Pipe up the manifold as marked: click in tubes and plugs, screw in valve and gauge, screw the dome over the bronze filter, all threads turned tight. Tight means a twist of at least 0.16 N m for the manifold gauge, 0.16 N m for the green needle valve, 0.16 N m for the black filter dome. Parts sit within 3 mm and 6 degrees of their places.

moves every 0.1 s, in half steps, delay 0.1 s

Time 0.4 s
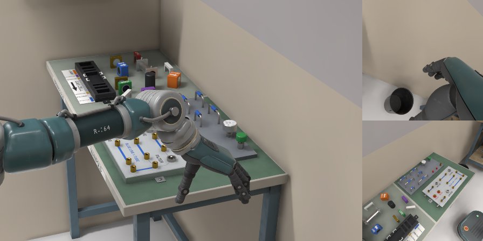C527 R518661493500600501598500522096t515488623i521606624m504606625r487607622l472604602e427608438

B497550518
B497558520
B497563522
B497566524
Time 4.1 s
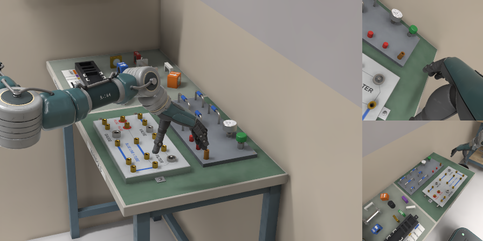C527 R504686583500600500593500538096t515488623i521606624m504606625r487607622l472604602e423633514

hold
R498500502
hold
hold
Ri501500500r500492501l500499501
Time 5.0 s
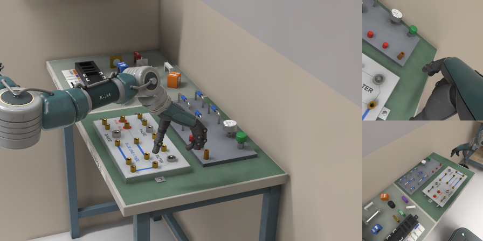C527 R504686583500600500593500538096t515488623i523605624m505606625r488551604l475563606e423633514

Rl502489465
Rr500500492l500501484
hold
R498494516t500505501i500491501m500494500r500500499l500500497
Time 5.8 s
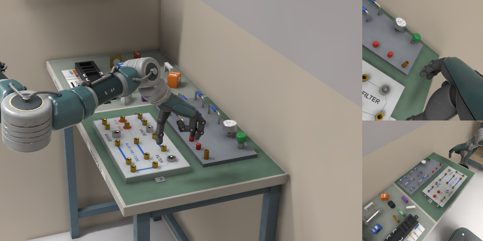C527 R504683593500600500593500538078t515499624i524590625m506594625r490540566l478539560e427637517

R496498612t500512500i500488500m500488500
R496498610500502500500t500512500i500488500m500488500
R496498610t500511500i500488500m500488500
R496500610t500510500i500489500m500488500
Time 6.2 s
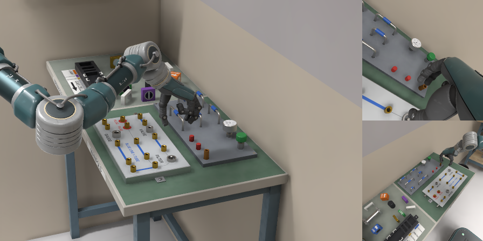C527 R504683616500600500593500537047t515514624i524575625m506578625r490540566l478539560e440646532

R494500610t500510500i500494500m500489500
R496498610t500509500i500497500m500495500
R496498610500502498500t500504499i499496499m500497499
R496506610t502520494i498488497m500489496r500500498l501501498e530510597
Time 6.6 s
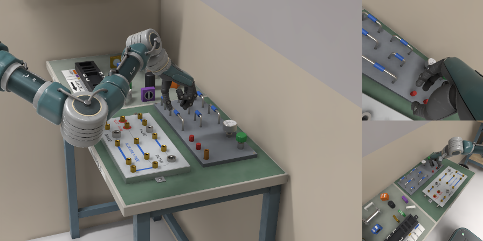C527 R504683639500600500593500537026t515526624i524566625m506567625r490540566l478539560e450652551

R495518606t500502500i500499500m500499500r499500500l501500500
R495532588500500500500t501513497i500496499m500494499r500500498l500500499
R495548556t499492503i501507502m500505502r500500501l500500501
R497542526l500500501
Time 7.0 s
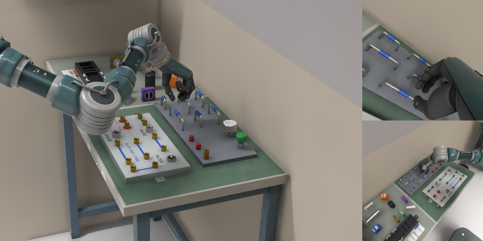C527 R503688659499600500593500536008t516538622i523560624m506561624r490540565l479539559e455655571

R497522508t499491502
Ri500501500
hold
hold
hold
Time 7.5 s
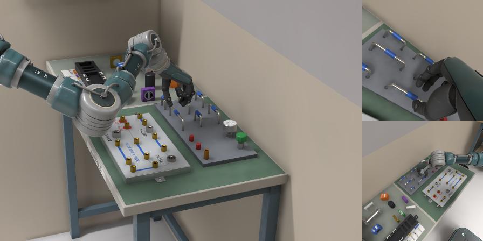C527 R503692661500600500593500536022t515528624i524565626m506566625r490540566l479539560e454658573

hold
R496496501
hold
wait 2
R500512502t500501500i500499500
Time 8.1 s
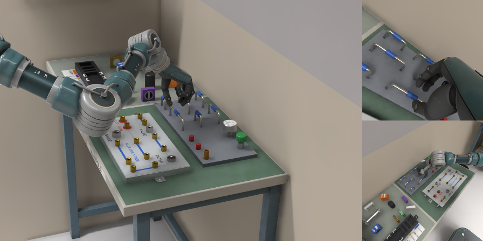C527 R503692661500600500593500536022t515528624i524565626m506566625r490540566l479539560e454658573

R502526502m500499500
R500532502
R498528500t500503500i500497500m500497500
R498522500t500505500i500494500m500495500
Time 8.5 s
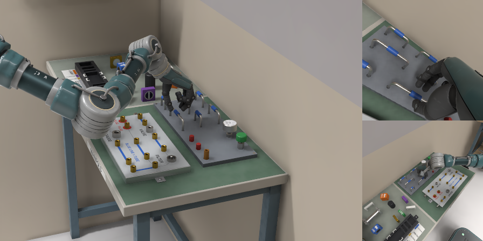C527 R503697661500600500593500536021t515529624i524564626m506565625r490540566l479539560e453660574

R498516500m500495500
Rt500504500i500494500m500495500
Rt500504500i500494500m500495500
Rt500499500i500499500m500495500
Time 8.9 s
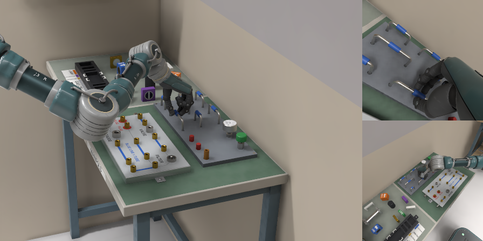C527 R504700661500600500593500536010t515534625i524558626m506559626r490540566l479539560e453661573

R498500502t500502499i500497499m500499499
R498500502498500500500t501509497i499495498m500498498r500500499l500500499
Rt501516495i499493497m500496497r500500497l501500497
R496494501t502518494i498492497m500494497
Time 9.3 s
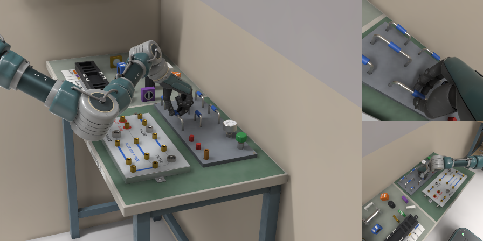C527 R504700661500600500593500536008t515534624i524556626m506557625r490540566l479539559e453661574

R496472500r500500497l501501497
R493448493t502516495i498491497r500500497e511476491
R477438471r500500497l500500498e506474467
R460444447m499493497r500500497l500500498e497480441
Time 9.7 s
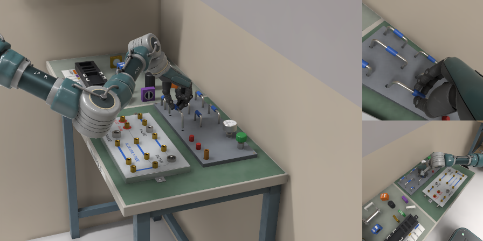C527 R503693660500600500593500536007t515535624i524556626m507557625r490540562l479540556e454659573

R447464427e485488424
R441484420r500501497l500501498
R440494418
R438498416
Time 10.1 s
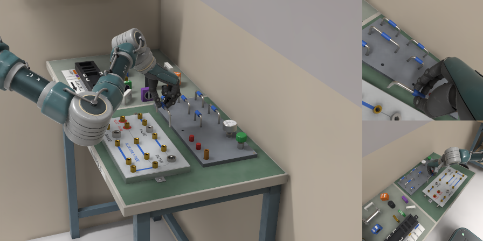C527 R492687645501600500593500536007t515535624i524556626m506557625r490540558l479541553e451656558

R438500416r500501499l500501498
R438500418
R440500418
R440500418r499501499
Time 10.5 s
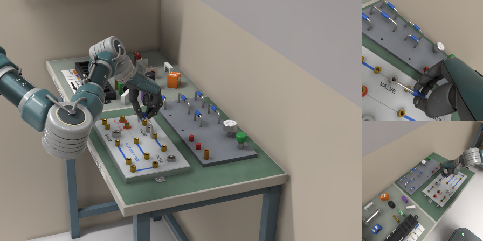C527 R479687627500600500593500536007t515535624i524556626m506557625r490542557l478542551e442653540

R441500422
R448504431
R464512451
R479516473
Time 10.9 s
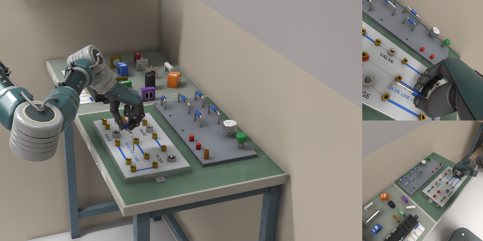C527 R468688611500600500593500536007t515535624i524556626m506557625r490542556l478542551e430645522

R491512491
hold
hold
hold
hold
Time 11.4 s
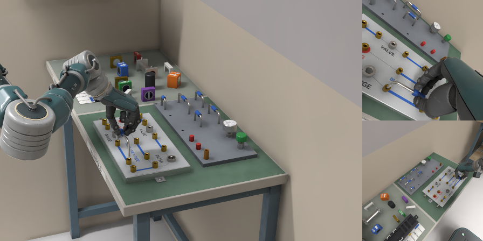C527 R467690609500600500593500536007t515535624i524556626m506557625r490542556l478542551e427642519

R500502502500502504500
R502504502499504508500
R502506502499504506500
R498508502
R496508501
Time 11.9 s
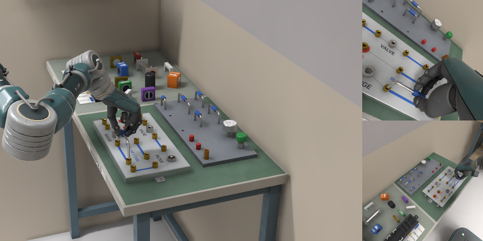C527 R468691609496600499594504534007t515535624i524556626m506557625r490542556l478542551e428643520

R496508501
R498508500
R498510500
R498508502
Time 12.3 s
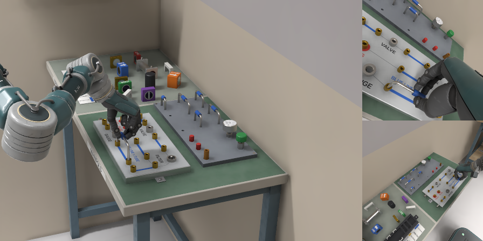C527 R467693609496600499594504534007t515535624i524556626m506557625r490542556l478542551e428643519

R498508502
hold
hold
hold
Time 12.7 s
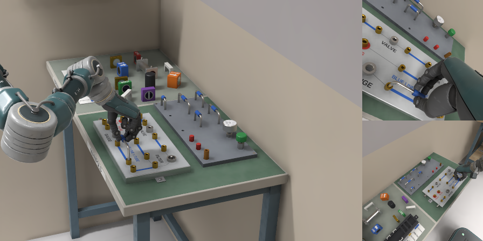C527 R467694609496600499594504534007t515535624i524556626m506557625r490542556l478542551e427644519

Rt501508498i499495499m500497499
Rt499500500i500499500m500499500
R498496502t500499500i500501500m500501500
R498494502t500499500i500502500m500502500
R496492501t500499500i500503500m500503500
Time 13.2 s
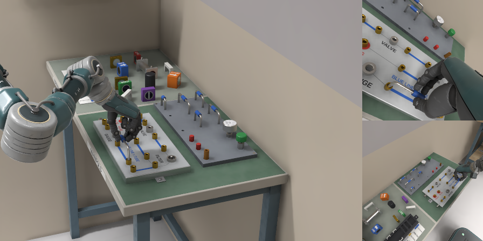C527 R467694609496600499594504534010t515533625i524557626m506558625r490542556l478542551e427644519

R496490501500498498500t500498500i500503500m500503500
R494490501500498496500t500506500i499492499m500495500r500498510l501497509
R494490501501498494500i499493499m500495500
R496492500500498496500t500507500i499492499m500495500
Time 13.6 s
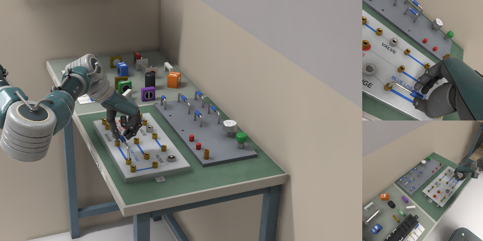C527 R467692609498600500594502535007t515535625i524556626m506558626r490540562l479539556e427643519

R498496500500498498500t500506500m500495500
Rt500502500i500499500m500499500
Rt503522491i498490496m499489495r500500498l500501499
R496502501t506539477i495480490m498481488r500500497l501500497
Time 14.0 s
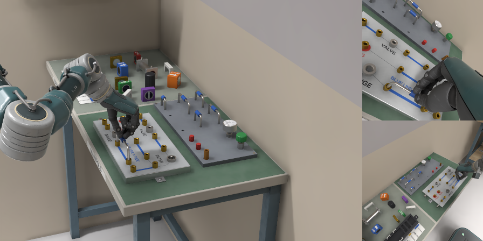C527 R467692609499600500593501536000t515541625i523551625m506553625r490540566l479539560e427642518

R496506501t507542472i493477488m498479487l501500497
R498510502t505533480i494482491m499485491r500500497l501500497
R498514502t503523487i496487494m499490494r500500497l501500497
R496518501t502516491i497491496m499493496
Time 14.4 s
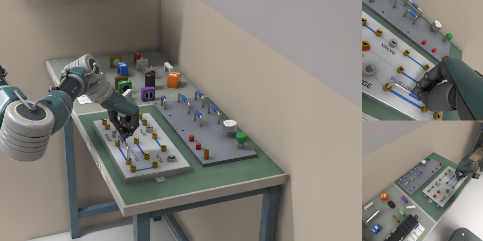C527 R467692609500600500593500536000t515548622i524548625m505549623r490540562l479539556e426643518

R496522501t502511495i498492497m499496498r500501497l500500498e500496498
R496526501t502514494i498490496m500494497l500501499e498500498
R496530500t502510497i497492497m501496499e496502498
R500500502500500500500t501504499i497495498m501498500r500501501l500501501
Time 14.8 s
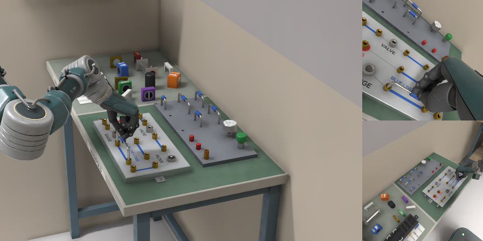C527 R467692609501600500593499536000t515548622i525550625m506549623r490541559l479540554e427642518

R500502504500500502500t500501500i498496498m500499500r500500502l500500502
R500502504i498496498r500500503l500500502
Rt501505498
Rt501503499l500500501
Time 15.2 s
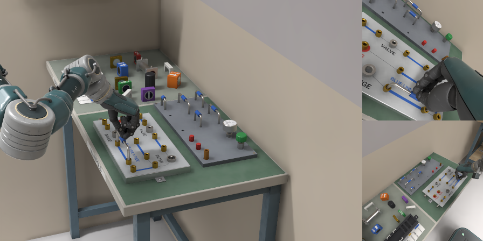C527 R467692609500600501593500536000t515546623i524551625m506550624r490541562l479540556e427642518

Rr500500501
R496502503m500498499l500500501
R502488516498500502500t500498500i499499499m500502500r500500501
R510474533t500489502i500507501m500509501r500500502l500500502
R529472560t500483502i501514501m500514501r500499503
R542484584t500484502i501513500m500513501r500500502
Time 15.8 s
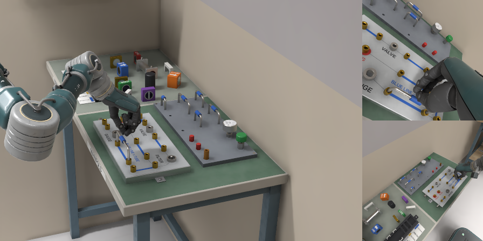C527 R468690612499600500593501536000t515544623i524553626m506553624r490541564l478540557e430644521

R550492597t500491500i500508499r500500501l501500501
R550498599
R548498597
R547498595l500499501e545516594
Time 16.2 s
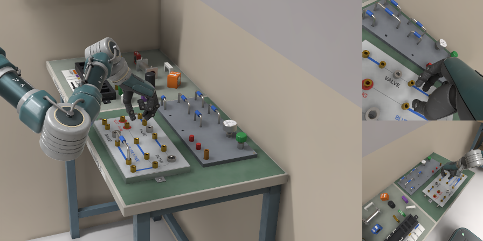C527 R479688631499600499593501536022t515529624i524566625m506566625r490541566l479540559e443655541

R549498595
R548500597
R548500597
R550500597
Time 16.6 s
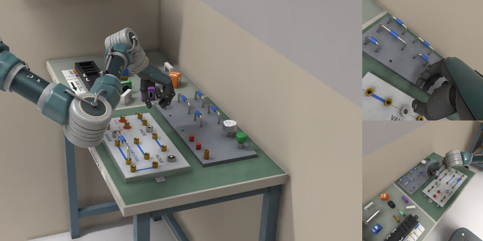C527 R489688651499600499593502536023t515528624i524566625m506566625r490541566l479539560e452658562

R550500597
R548500597
R549502595e510480598
R547508593
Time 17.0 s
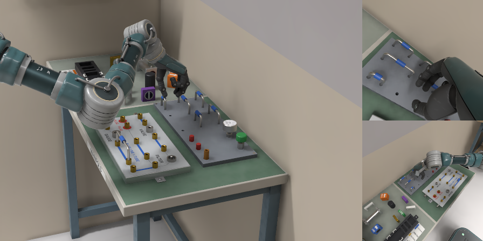C527 R500688671499600499593502536023t515528624i524566625m506566625r490541566l479539560e456657583

R539518575
R526530552
R513524524
hold
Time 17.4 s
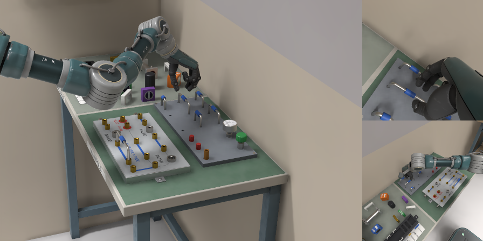C527 R509692687499600499593502536023t515528624i524566625m506566625r490541566l479539560e455654601

hold
R498500500
R498502502t500501500i500498500m500498500
R496516501t500504499m500498499
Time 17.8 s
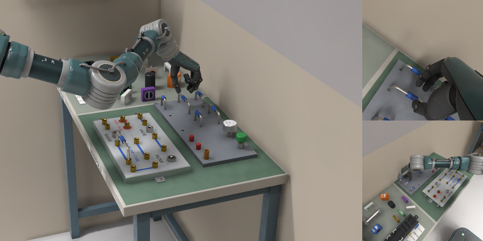C527 R510693688499600500593501536023t515528624i524566625m506566625r490541566l479539560e455654602

R496530498t500501500m500498500
R496534498t500503500i500495500m500495500
R498526500
R496514501t500503500i499495500m500495500
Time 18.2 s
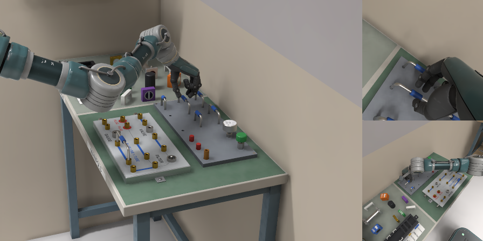C527 R509698687499600500593501536018t515530624i524563625m506563625r490541566l479539560e454656601

Rt500503500i499495500m500495500
Rt500503500i500495500m501495500
Rt500499500i500495500m501497500
Rt500503499i500499499m500499499
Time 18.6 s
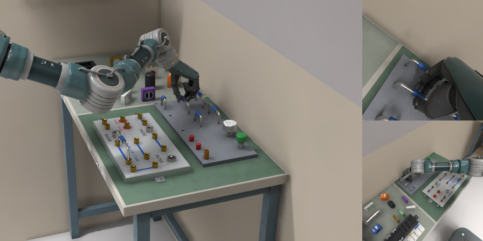C527 R509700688499600500593501536010t515533624i524557626m506557626r490541566l479539560e454657602

Rt501511497i499497498m499497498r500500498l500501498
R498496500t501517495i499495498m499495497r500500497l501500497
R498474498i498494498m500493497r500500497l501500497
R495448493t501515495i498492497r500500497l501501497
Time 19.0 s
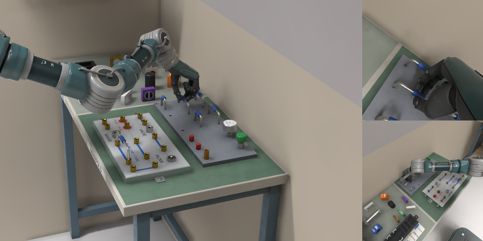C527 R509700687499600500593501536008t516534624i524557625m506557625r490541564l479539558e454657601

R484438468m499492496r500500497l501500498
R470444438r500500497l500500498e513490429
R463464413500500500500r500500497l500500498e508500406
R460482404e499508399
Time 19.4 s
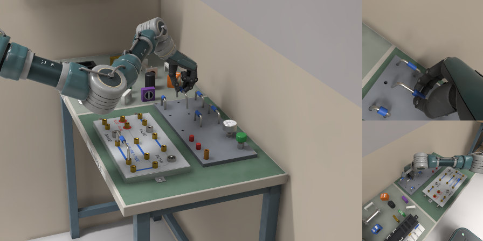C527 R507689681500600500593500536007t515534624i523556625m506556625r490540560l479539555e456655594

R456498402m500493497r500501497l500501498e491514398
R456498402e486508400
R456500402e481504397
R456500400r499501499l500501499
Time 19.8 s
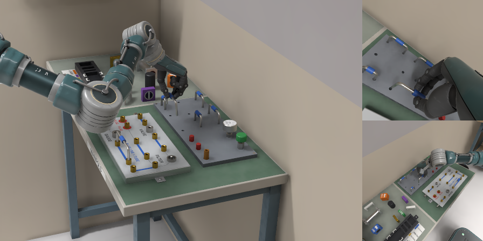C527 R498687660500600500593500536007t515534624i523556625m506556625r490541557l479540552e455656572

R456500400
R456500402
R456500402
R458500402
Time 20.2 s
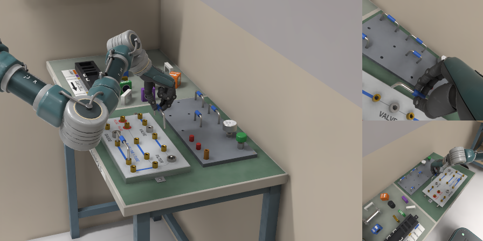C527 R490687640500600500593500536007t515534624i523556625m506556625r490542556l478541551e448656551

R459502406
R461504412
R470510436
R482516464
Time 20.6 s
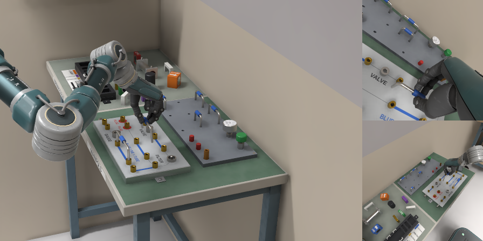C527 R481687620500600500593500536007t515534624i523556625m506556625r490542556l478541551e437650531

R492514487
hold
hold
hold
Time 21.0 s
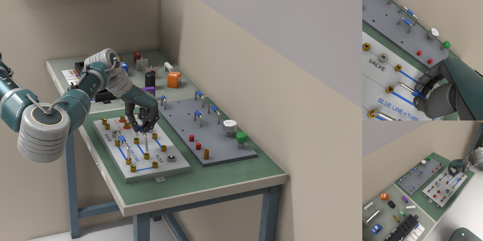C527 R479690614500600500593500536007t515534624i523556625m506556625r490542556l478541551e433647526

R500500502498500504500
R504504502494498513500
R505506505494496515500
R501506504497498510500
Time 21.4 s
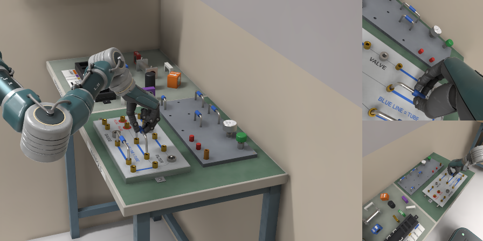C527 R480690614494600497593507537007t515534624i523556625m506556625r490542556l478541551e434648527

R498508502
R496508500
R496508500
R498508500
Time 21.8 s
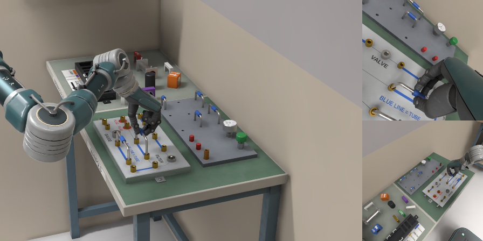C527 R480692615491600497592510537007t515534624i523556625m506556625r490542556l478541551e435649528

R498510502e499494496
R498510502
R498506502
hold
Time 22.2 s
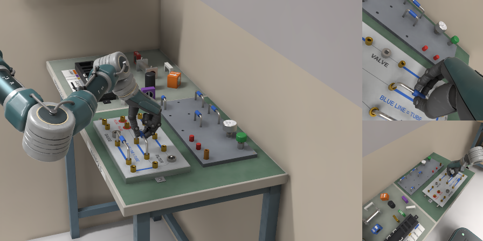C527 R480694615491600496592509537007t515534624i523556625m506556625r490542556l478541551e435648528

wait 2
Rt501508498i500496499m500496499
R498496502t500501500i500499500m500499500
Rt500499500i500501500m500501500
R498494502t500499500i499501500m500502500
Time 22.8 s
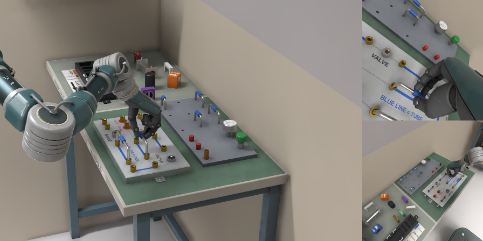C527 R480694615491600497592509537009t515533624i524557626m506557626r490542556l478541551e435648528

R496492500500500498500t500499499i500502499m500502499
R494490499503500492500t500498500i500503500m500503500
R494490499503502488500t500505500i501495500m500495500r500498510l501498508
R494488499503502488500t500504500i500496500m500495500
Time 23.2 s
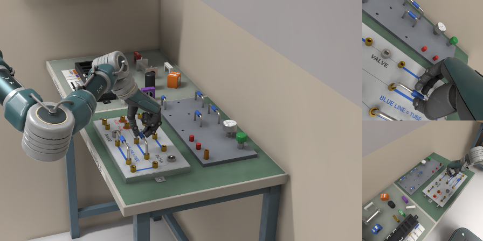C527 R480693615493600497593507537013t515532624i523559625m506559625r490542556l478541551e435648527

R494490501503502490500t500505500i500494500m500494500
Rt500504500i500495500m500495500
Rt500504500
Rt500504500
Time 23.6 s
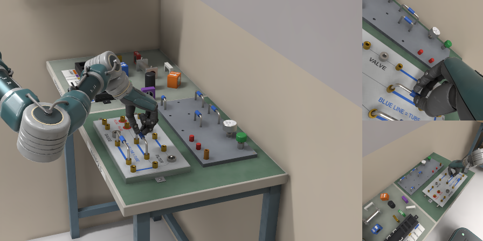C527 R479692615500600500593500536001t515537624i524553626m506553626r490540566l479539559e433647526

R498502500t500504500
R498506500t500506498i499496499m500496498
R496512500m500496498r500500499l500500499
R496516500t500502499i499497499m500497499r500500497l500500498
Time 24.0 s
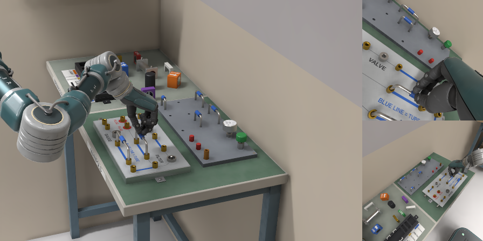C527 R480692615500600500593500536000t515541624i524551626m506551625r490540566l479539559e433647526

R494518499i499498499l500500497
R494522499t501505498i499497498m500497499r500501498
R492526499i499497499
R492530499
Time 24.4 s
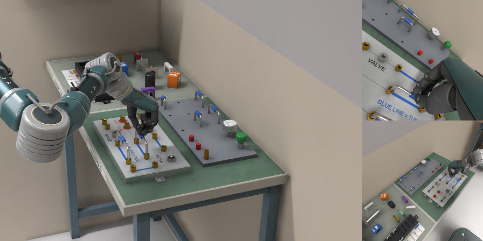C527 R480692615501600500593499536000t515540624i523549625m506549623r490540563l479540557e433648526

R492534499i499498499l500500501
R500500502500500500500
hold
Rm499498500
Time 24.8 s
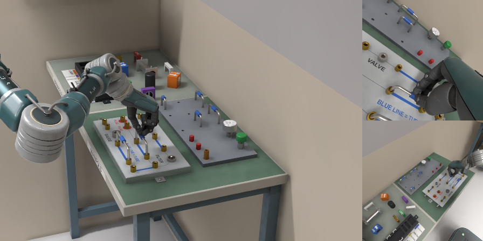C527 R480692615501600500593499536000t515540624i523549625m507549624r490541563l478539557e433648526

Rl501500500
hold
hold
R506484517
